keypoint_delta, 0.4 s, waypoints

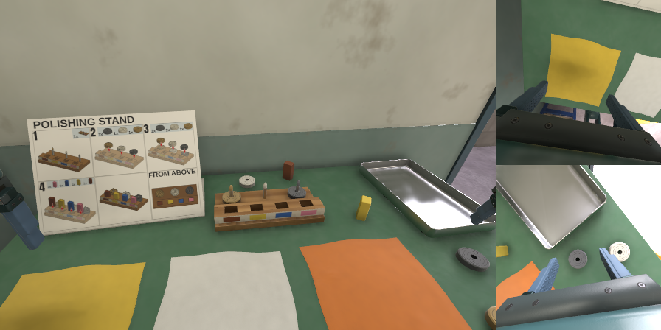R 535 352 343, 11 94 32, 95 0 -32, 77. L -365 258 214, 0 100 -1, 99 0 11, 110. Base. Head -6 31. Camera 467, 0 52 85, 100 0 0

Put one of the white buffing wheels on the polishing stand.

R569522463500500499499501498 L500500500 B499500500 E500500
